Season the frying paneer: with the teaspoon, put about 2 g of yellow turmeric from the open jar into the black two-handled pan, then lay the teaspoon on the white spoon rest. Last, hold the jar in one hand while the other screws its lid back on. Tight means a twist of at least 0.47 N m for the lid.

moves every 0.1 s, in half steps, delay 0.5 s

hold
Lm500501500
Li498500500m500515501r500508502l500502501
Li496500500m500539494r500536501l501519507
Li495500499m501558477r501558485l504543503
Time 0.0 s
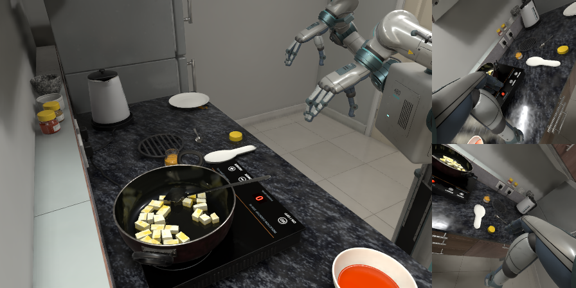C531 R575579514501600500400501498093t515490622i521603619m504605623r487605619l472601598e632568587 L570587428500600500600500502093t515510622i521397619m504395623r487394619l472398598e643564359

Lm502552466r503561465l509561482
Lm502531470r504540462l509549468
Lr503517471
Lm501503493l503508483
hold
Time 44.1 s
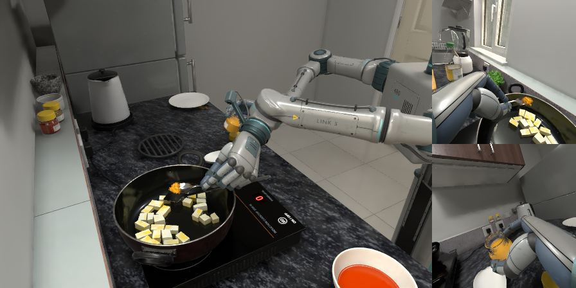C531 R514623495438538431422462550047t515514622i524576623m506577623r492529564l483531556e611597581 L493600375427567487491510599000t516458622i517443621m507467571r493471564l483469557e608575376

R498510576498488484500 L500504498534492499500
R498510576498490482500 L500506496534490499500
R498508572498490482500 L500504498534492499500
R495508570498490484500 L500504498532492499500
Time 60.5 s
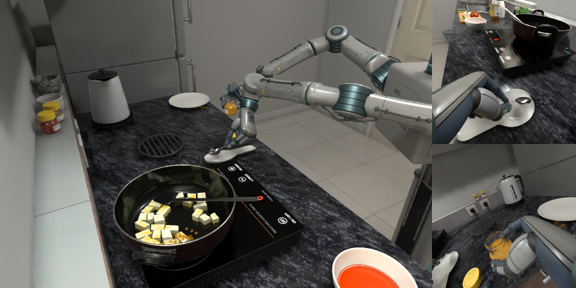C531 R513631545474549417404499529047t515515622i524576623m506577623r492529564l483531556e628576588 L508639478436576494463476589000t516458623i517444621m506467571r492471564l483469557e593589448

L500508500
L500504500
hold
hold
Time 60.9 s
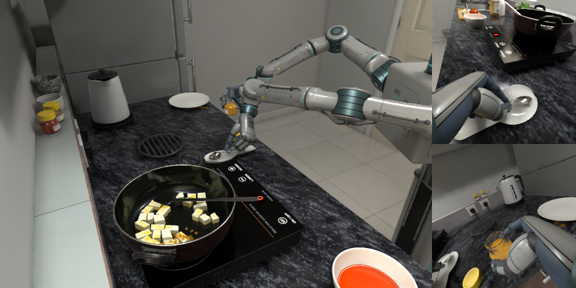C531 R513631545474549417404499529047t515515622i524576623m506577623r492529564l483531556e628576588 L508643478436576494463476589000t517458622i517444621m506467571r492471564l483469557e593591449

hold
hold
Lt500492497i500505499
Lt500497499i500502500
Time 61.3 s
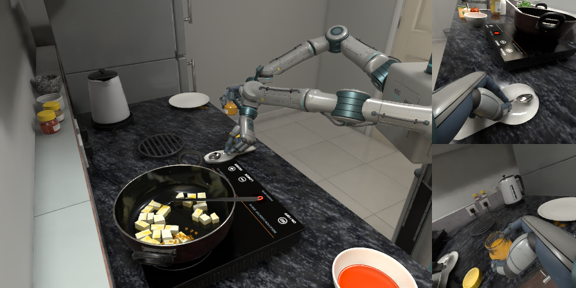C531 R513631544474549417404499529047t515515622i524576623m506577623r492529564l483531556e628576588 L508644478436576493462476589000t517458622i517444621m506467571r492471564l483469557e593592450

Lt500501500i500499500r500500499l500500499
Lt500503500i499497501r500500499l499500500
Lt500505500i499495501r500500501l500500501
Lt500513499i499489502m500500506r499499507l500500502
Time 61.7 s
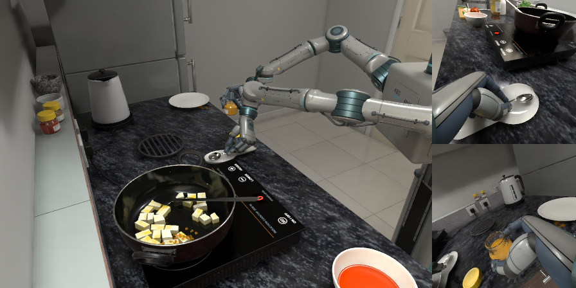C531 R513631544474549417404499529047t515515622i524576623m506577623r492529564l483531556e628576588 L508644478436576493462476589000t517458622i517444621m506467571r492471564l483469557e593592450

Lt499510499i499493501m500500508r499499506l500499506
Rt504534490m499480494 Lm500498508r499498510l500499510
Lm500499505r499498508l500499510
Lm500499503l500499507
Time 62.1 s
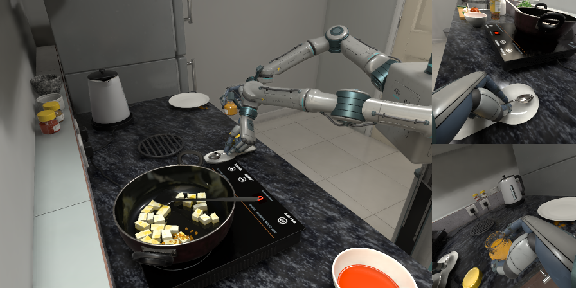C531 R513631544474549417404499529047t515515622i524576623m506577623r492529564l483531556e628576588 L508644478436576493462476589000t516461623i516441622m506468570r493471564l482469557e593592450

Lm500499503r500499503
Lm500499503l500499502
Lm500499503l500499502
L500498500m500499503
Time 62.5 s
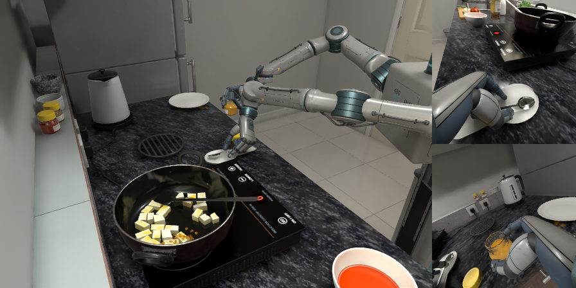C531 R513631544474549417404499529047t515514622i524576623m506577623r492529564l483531556e628576588 L508644478436576493462476589006t516471622i515434623m507467578r492470573l482469564e593592450

Rt502534489m500481494 Lm500498504l500500502
hold
Ll500500501
hold
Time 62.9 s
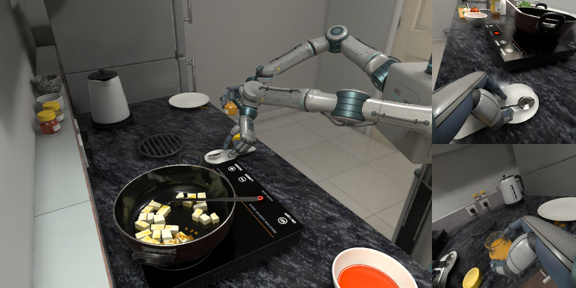C531 R513631544474549417404499529047t516514622i524576623m506577623r492529564l483531556e628576588 L508644478436576493462476589007t515471622i515434623m507466582r491469578l482468569e593592450

Lm500500501
hold
hold
L500496500t500504500i500496500
